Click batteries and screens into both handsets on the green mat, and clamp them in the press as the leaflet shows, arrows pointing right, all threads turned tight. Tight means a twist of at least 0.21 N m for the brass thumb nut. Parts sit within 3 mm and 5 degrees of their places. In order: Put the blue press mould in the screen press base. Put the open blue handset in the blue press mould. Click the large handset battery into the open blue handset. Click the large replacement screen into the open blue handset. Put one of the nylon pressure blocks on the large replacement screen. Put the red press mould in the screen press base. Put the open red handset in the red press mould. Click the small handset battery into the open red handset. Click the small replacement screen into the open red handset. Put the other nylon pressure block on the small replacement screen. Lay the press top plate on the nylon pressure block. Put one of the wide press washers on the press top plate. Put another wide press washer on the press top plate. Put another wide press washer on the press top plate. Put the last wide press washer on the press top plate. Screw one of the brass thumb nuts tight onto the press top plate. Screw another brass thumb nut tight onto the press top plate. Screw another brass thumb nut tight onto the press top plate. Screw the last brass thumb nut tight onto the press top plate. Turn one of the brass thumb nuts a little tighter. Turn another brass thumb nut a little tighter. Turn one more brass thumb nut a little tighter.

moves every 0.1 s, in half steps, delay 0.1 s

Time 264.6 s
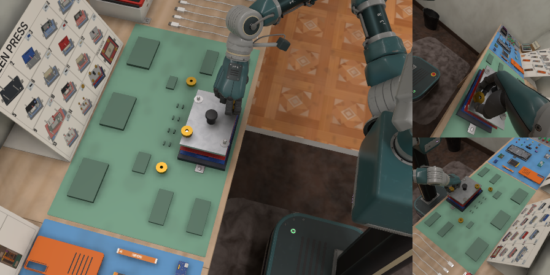C561 R523743415501600502460502409020t513528624i524564625m505563625r490543556l478542551e603686476

R501498496499524501500
Rt510521493
hold
Rt508515496i498492498m500494498
R501498496500504500500t502504499i499498499m500498499
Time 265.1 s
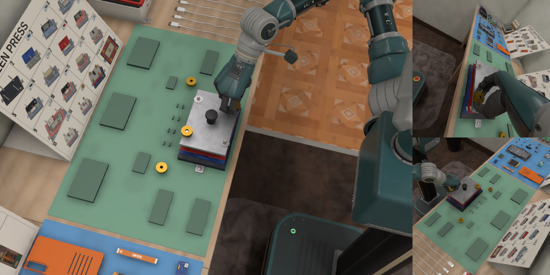C561 R523743415500600501444501417020t513528624i524563625m506563625r490543556l478542551e605686476

R501498496500508500500t500499500i500501500m500501500
R503500497500508500500t500499500i500502500m500502500
R503496497500498500500t501499500i500502500m500502500
R501486499500460500500t501499500i500503500m500503500e477516501
R500474500500422500500t501495500i500506500m500507500r500499502l500499501
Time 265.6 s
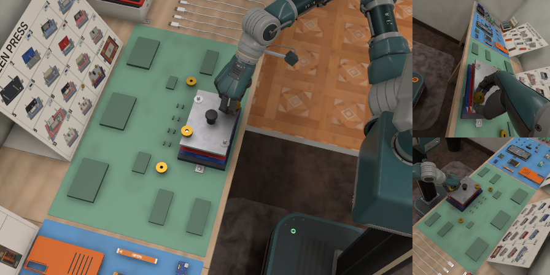C561 R523742415500600502450502414026t513525624i524566625m506566625r490543556l478542551e603687476

R493468505500398500500t502493500i500508501m500509500r500499504l500498504
R488466511500388500500t502495500l501497504
R481476518499384499500r500499506l501499505
R474488525499384499500e392486456
R472498528500386500500r500500504l500500502e392482446
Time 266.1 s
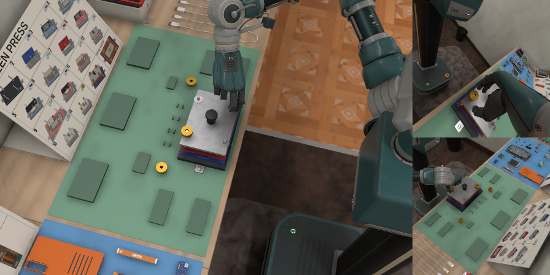C561 R520736418500600501533501406040t515519624i524574626m506574625r490541561l478539556e580685470

R473502530500386500500r500500502l500500502e404484443
R475506528501384499500r500500502e414494444
R473506530503384500500l501500502e426476439
R473506530503386500500e444452436
R472504531503386500500r500499501e460452443
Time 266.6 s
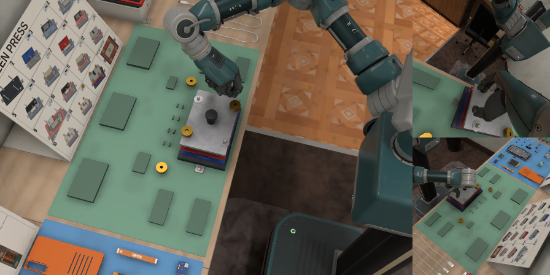C561 R513737426500600500598500479040t515519624i524574626m506574625r490541565l478539559e560678455

R473504533503384500500e477462457
R473504533503384500500e493462469
R475504531501384501500e508464485
R473504530500384500500e522478506
R473504533500384500500e532490524
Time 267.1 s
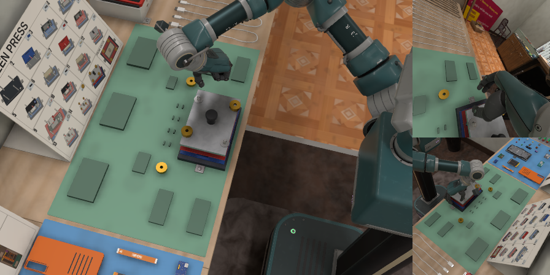C561 R506738434501600500569499572040t515519624i524574626m506574625r490540566l479539559e560670450

R472504531501384501500e546498539
R473504530500384503500e558512552
R472504528500384503500
R473508527500384503500
R474514525500384503500
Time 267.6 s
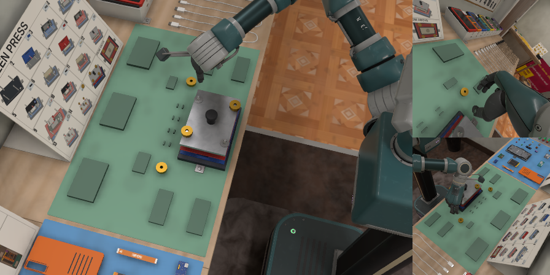C561 R498740443502600500465500594040t515519624i524574626m506574625r490540566l479539559e575673462

R480522519500384503500e586564566
R487528515499386504500
R493532507499392504500
R499532501499398504500
R499526499499418504500
